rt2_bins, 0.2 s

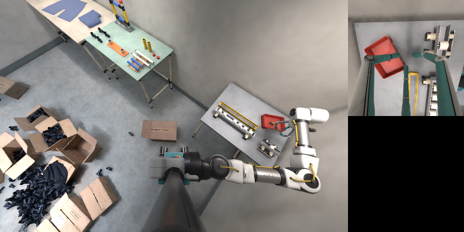R 291 -831 131, -3 -17 -98, -35 93 -15, 40, tips 0 -26 199, 23 13 200, -23 13 199. Base. Camera 49 -12 1020, 36 2 -93, 2 -100 -1

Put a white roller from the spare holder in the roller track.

0 95 142 127 132 130 128 197 128 128 128 128 128 128 128 128 128 128 128 128
